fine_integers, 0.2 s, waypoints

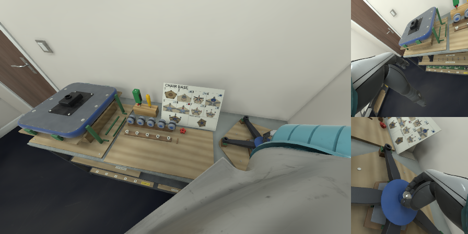R 73 -691 100, 0 0 -100, 100 -9 0, 23, tips 16 27 124, 21 64 125, 4 65 125. L 366 422 349, 0 0 -100, -100 0 0, 96, tips 15 12 123, 21 -106 124, 4 -106 125. Base. Head -34 48. Camera 95 -44 720, 55 -37 -74, -56 -83 0
7273,-69149,10048,23154,21213,-81,2269,1604,2722,12395,2089,6441,12515,442,6540,12519,36627,42170,34883,22214,-22214,1,9600,1518,1199,12310,2120,-10567,12424,411,-10621,12529,0,0,0,-5945,8381

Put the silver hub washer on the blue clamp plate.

7252,-69155,9910,23152,21212,-94,801,1620,3460,12216,2071,5982,12425,462,6166,12399,36631,42169,34884,22214,-22215,0,9600,1517,1199,12310,2120,-10567,12424,411,-10621,12529,5,4,0,-5931,8381
